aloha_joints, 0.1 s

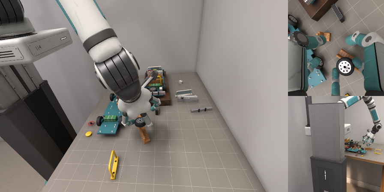R joints 35 55 96 36 50 35, 524 -183 92, 7 51 -86, -13 -85 -51, 73, tips 0 -44 146, 42 -13 146, 27 36 147, -27 36 147, -42 -14 146. Torso joints 806. Base. Camera 571 -560 406, -6 84 -55, 99 0 -11
[0.607, 0.960, 1.674, 0.633, 0.878, 0.611, 0.46, 0.000, -0.044, 0.146, 0.042, -0.013, 0.146, 0.027, 0.036, 0.147, -0.027, 0.036, 0.147, -0.042, -0.014, 0.146, 0.806, 0.000, 0.000, 0.000]

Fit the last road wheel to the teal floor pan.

[0.641, 0.915, 1.798, 0.594, 0.871, 0.467, 0.37, 0.000, -0.044, 0.146, 0.042, -0.013, 0.146, 0.021, 0.035, 0.146, -0.021, 0.035, 0.146, -0.042, -0.014, 0.146, 0.806, 0.000, 0.000, 0.000]
